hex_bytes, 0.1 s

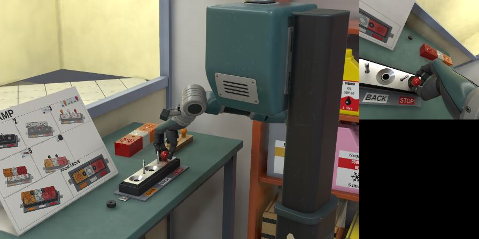R -40 583 1462, 1 100 0, -71 1 71, 7, tips 14 35 123, 26 63 126, 5 51 120, -10 43 56, -22 42 51. Base. Camera 636, 0 30 95, 100 0 0

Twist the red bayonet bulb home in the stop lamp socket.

8008008008057FD8AAFFE800800800800800800800800800800800800800800800800800800
